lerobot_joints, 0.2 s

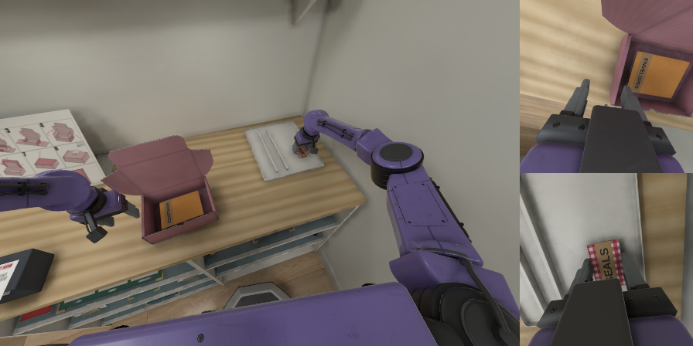R joints 89 27 64 44 -55 -66 23, 714 -294 841, 27 5 -96, 16 -99 0, 53. L joints 169 24 -15 131 -36 -32 40, 401 368 947, 17 5 -98, 26 -96 0, 60. Torso joints 739. Base. Head -8 52. Camera 125 -10 1448, 61 -8 -79, -14 -99 0
{"right_j1.pos": 89.2, "right_j2.pos": 26.8, "right_j3.pos": 64.2, "right_j4.pos": 43.7, "right_j5.pos": -54.6, "right_j6.pos": -65.5, "right_j7.pos": 23.4, "right_grip.pos": 57, "left_j1.pos": 169.5, "left_j2.pos": 24.5, "left_j3.pos": -15.3, "left_j4.pos": 130.8, "left_j5.pos": -35.9, "left_j6.pos": -32.5, "left_j7.pos": 39.8, "left_grip.pos": 64, "t1.pos": 739.1, "forward.pos": 0.0, "left.pos": 0.0, "turn_left.pos": 0.0, "pan.pos": -7.9, "tilt.pos": 52.1}

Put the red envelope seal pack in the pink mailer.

{"right_j1.pos": 92.9, "right_j2.pos": 28.6, "right_j3.pos": 63.4, "right_j4.pos": 47.6, "right_j5.pos": -54.0, "right_j6.pos": -67.6, "right_j7.pos": 25.9, "right_grip.pos": 52, "left_j1.pos": 169.6, "left_j2.pos": 24.4, "left_j3.pos": -15.4, "left_j4.pos": 131.0, "left_j5.pos": -36.0, "left_j6.pos": -32.4, "left_j7.pos": 39.8, "left_grip.pos": 64, "t1.pos": 739.2, "forward.pos": 0.0, "left.pos": 0.0, "turn_left.pos": 0.0, "pan.pos": -7.9, "tilt.pos": 52.1}
